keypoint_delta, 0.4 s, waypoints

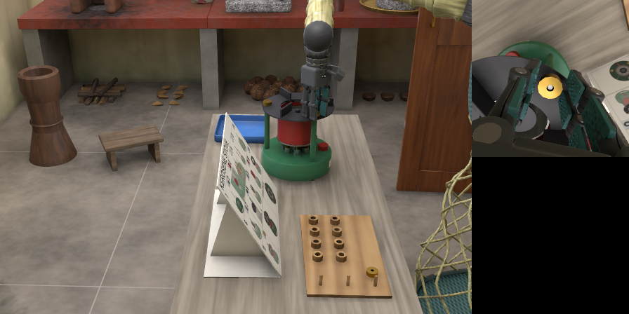R 226 705 1627, 0 100 0, -73 0 -69, 36. Camera 943, -1 47 88, 100 2 0

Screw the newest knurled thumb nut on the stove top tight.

R501499499486500509512500489
